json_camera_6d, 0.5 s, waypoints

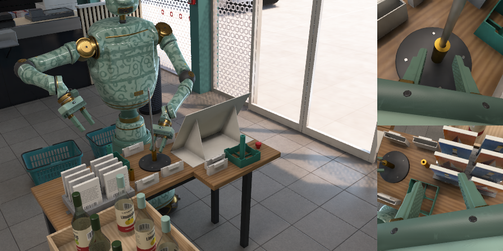R -431 0 1599, 58 80 15, -40 44 -81, 55. L -160 117 1859, -28 89 -35, -92 -15 36, 42. Base. Camera 1772, -3 -89 -46
{"right": {"position": [-0.431, 0.000, 1.599], "rotation": [0.710, -0.409, -0.573, -0.398, 0.439, -0.806], "gripper": 0.055}, "left": {"position": [-0.160, 0.117, 1.859], "rotation": [-0.268, -0.429, -0.862, -0.920, -0.150, 0.361], "gripper": 0.042}, "base": [0.000, 0.000, 0.000]}

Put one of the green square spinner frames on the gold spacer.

{"right": {"position": [-0.411, 0.065, 1.733], "rotation": [0.562, -0.808, -0.176, 0.345, 0.422, -0.838], "gripper": 0.055}, "left": {"position": [-0.113, -0.003, 1.844], "rotation": [-0.235, -0.374, -0.897, -0.946, -0.122, 0.299], "gripper": 0.042}, "base": [0.000, 0.000, 0.000]}
